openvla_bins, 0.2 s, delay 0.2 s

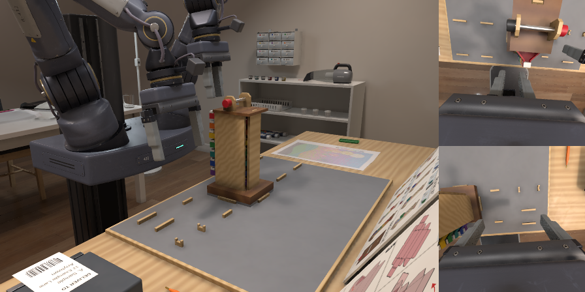R -78 2 698, 18 97 16, -58 23 -78, 110. L -11 -132 870, 14 97 17, -59 23 -78, 26. Base. Camera 354, -1 -96 -28

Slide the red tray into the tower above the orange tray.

128 128 128 128 128 128 255 138 113 155 128 128 128 192 128 128 128
